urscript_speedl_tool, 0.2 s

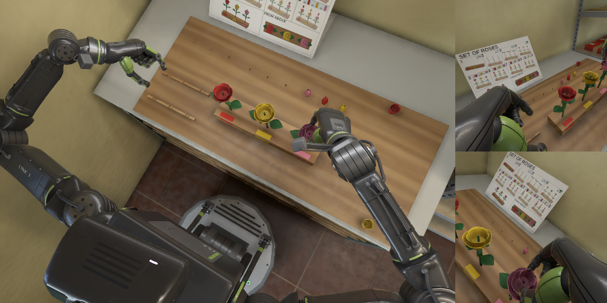R 112 793 223, -25 97 4, 17 0 99, 13, tips 16 27 124, 16 68 126, 7 43 69, -10 41 61, -21 40 55. L -305 749 388, 40 85 -35, -73 7 -68, 31, tips 15 -15 125, 15 -79 126, 6 -44 74, -10 -40 66, -22 -39 59. Base. Camera 1017, -13 97 22, 99 14 0

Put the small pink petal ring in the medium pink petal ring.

speedl(in_tool([-0.003, -0.001, 0.005, 0.00, 0.00, 0.00]), a=5) # right
rq_move(255) # right
set_thumb([0.000, 0.000, 0.000]) # right
set_index([0.000, 0.000, 0.000]) # right
set_middle([0.000, 0.000, 0.000]) # right
set_ring([0.000, 0.000, 0.000]) # right
set_little([0.000, 0.000, 0.000]) # right
speedl(in_tool([0.000, 0.000, 0.000, 0.00, 0.00, 0.00]), a=5) # left
rq_move(173) # left
set_thumb([0.000, 0.000, 0.000]) # left
set_index([0.000, 0.000, 0.000]) # left
set_middle([0.000, 0.000, 0.000]) # left
set_ring([0.000, 0.000, 0.000]) # left
set_little([0.000, 0.000, 0.000]) # left
set_base([0.000, 0.000, 0.00])
